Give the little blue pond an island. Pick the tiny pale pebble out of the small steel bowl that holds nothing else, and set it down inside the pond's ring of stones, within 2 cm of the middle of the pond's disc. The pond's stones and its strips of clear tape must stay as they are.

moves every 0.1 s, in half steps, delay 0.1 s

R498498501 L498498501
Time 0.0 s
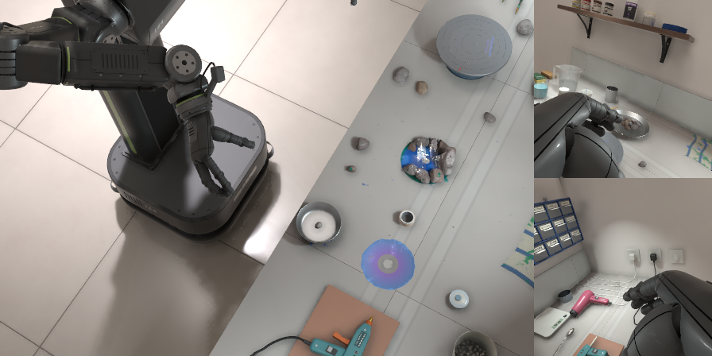C564 R472775391573560468462497408080t513490603i518589604m503590605r489590602l476588586e379727419 L540795503536555424408510463081t513510603i518411604m503411605r489410602l476412586e511765600

R498504501 L498504501
R498516501e502518499 L498516501e500518500
R498536501e502536499 L498536501e500536500
R498554501e502552499 L498554501e500554500
R498564501e505558496 L498564501e502562499
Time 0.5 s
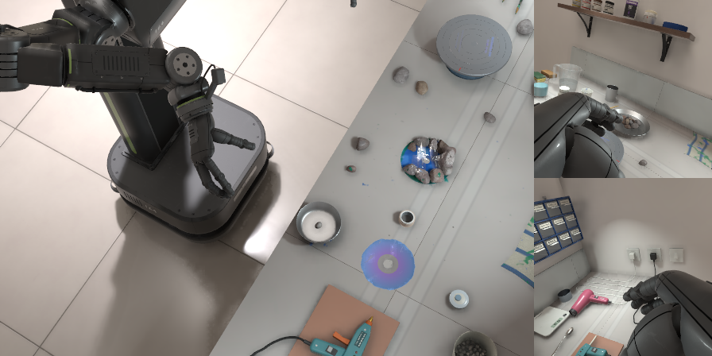C564 R472779391573560468462497408080t513490603i518589604m503590605r489590602l476588586e379731419 L540799503536555425408510463081t513510603i518411604m503411605r489410602l476412586e511770600

R498562501e505558496 L499562502e502560499
R496558501e503556497 L499558502e502556499
R496552501e502552499 L498552501e500552500
R497548503e501550502 L498546501e500550500
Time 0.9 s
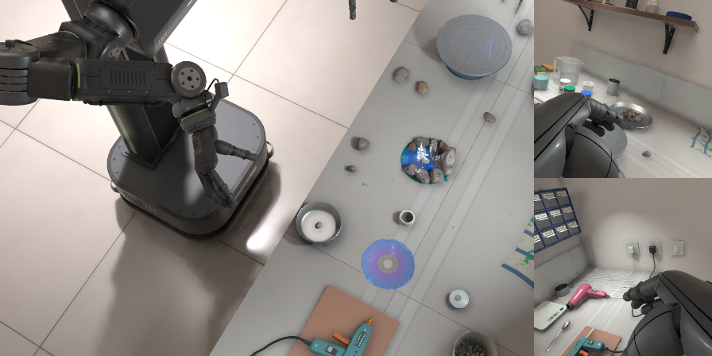C564 R472789391573560468462497408080t513490603i518589604m503590605r489590602l476588586e380741419 L540809503536555425408510463081t513510603i518411604m503411605r489410602l476412586e511780600

R499536502e497548505 L498536501e498544501
hold
R498506501
hold
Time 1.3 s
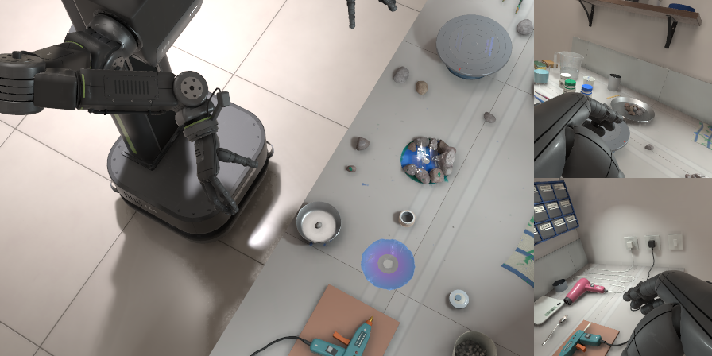C564 R472795391573560468462497408080t513490603i518589604m503590605r489590602l476588586e379747419 L540815503536555425408510463081t513510603i518411604m503411605r489410602l476412586e510785600

hold
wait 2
Rm500498500
Ri498500500m500483498r500489501l500497502
Ri496500500m500460486r500467495l501480506
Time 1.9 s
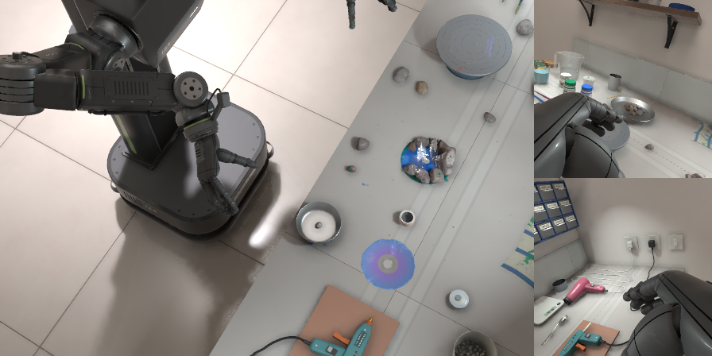C564 R472795391573560468462497408080t513490603i518589604m503588605r489590602l476588586e379747419 L540815503536555425408510463081t513510603i518411604m503411605r489410602l476412586e511785600

Ri496500500m501452466r501448473l505453495
Ri497500500m502465461r502456458l506448471
Rm502485471r502477459l504466461
Rm501497487r501495477l501490469
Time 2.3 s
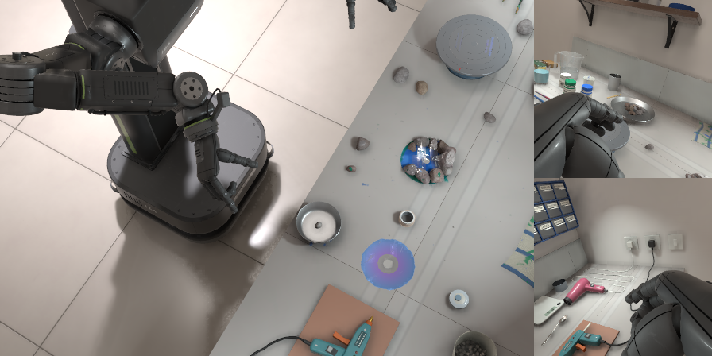C564 R472795391573560468462497408061t513490603i513589604m505538570r491535571l482535573e379747419 L540815503536555425408510463081t513510603i518411604m503411605r489410602l476412586e511785600

hold
Rl500501496
R495498497r500500499
R486496488498502501500l501500499
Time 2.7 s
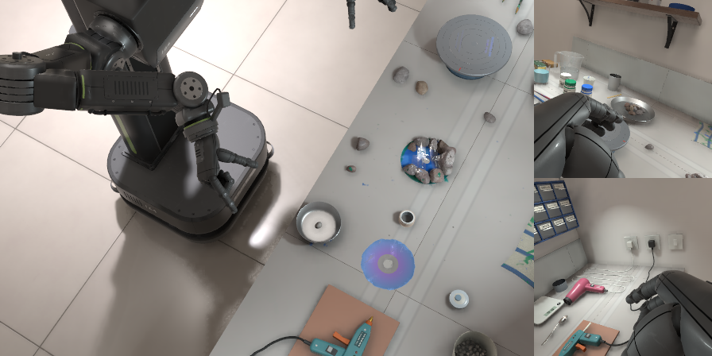C564 R472795391573560468462497408061t513489603i513589604m505537563r492534556l482532551e379747419 L540815503536555425408510463081t513510603i518411604m503411605r489410602l476412586e511785600

R470492471498504501500
R451490450497506503500
R433492433497508505500
R417500419500510506500
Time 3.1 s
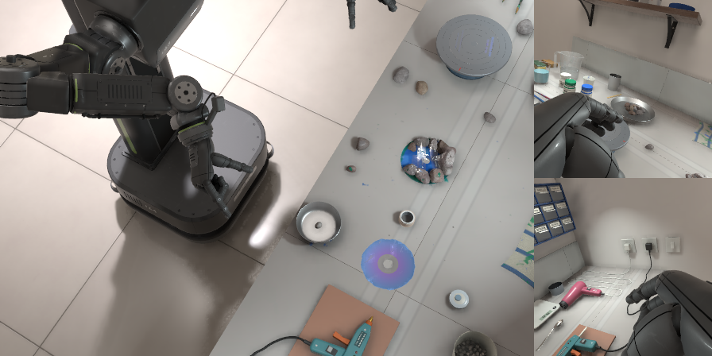C564 R467794386572561466460495408061t513489603i513589604m505537563r492533556l482532551e372750418 L540815503536555424408510463081t513510603i518411604m503411605r489410602l476412586e511785600

R407514414502508508500e410572480
R405534416504504511500e410592473
R414558426507496515500e417616467
R436582442510486520500e434632462
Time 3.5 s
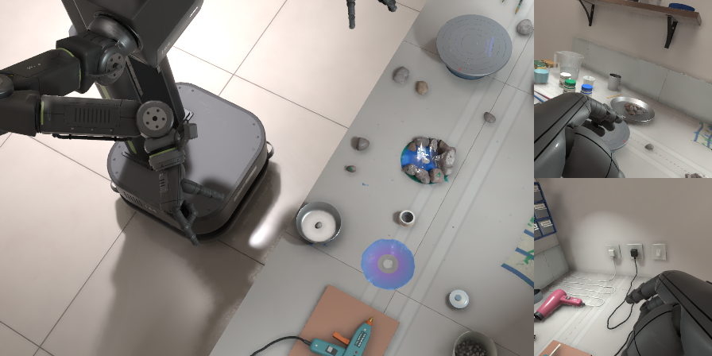C564 R452797372568564464457494410061t513489603i513589604m505537563r492533556l482532551e356764415 L540815503536555424408510463081t513510603i518411604m503411605r489410602l476412586e511785600

R470602465511474522500e459648456
R512614492508462525500e491652450
R556614520502450529500e525650444
R596604548497438530500e560634444
